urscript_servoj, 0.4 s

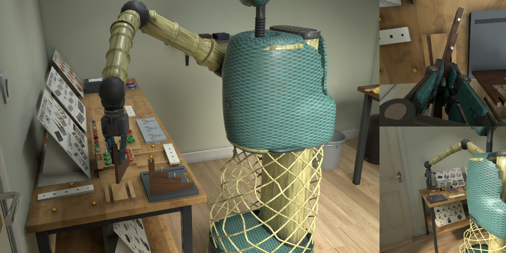R joints 123 2 54 86 -51 -63 5, 741 179 148, 1 1 -100, -86 51 0, 9. Torso joints 542. Base. Camera 1031 1366 711, -40 -84 -36, -90 44 -3
servoj([2.1386, 0.0292, 0.9446, 1.5031, -0.8878, -1.0983, 0.0856])
rq_move(234)
set_torso([0.542])
set_base([0.000, 0.000, 0.0000])

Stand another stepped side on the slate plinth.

servoj([2.2171, 0.0404, 0.8942, 1.6209, -0.8378, -1.0245, 0.3993])
rq_move(255)
set_torso([0.541])
set_base([0.000, 0.000, -0.0002])
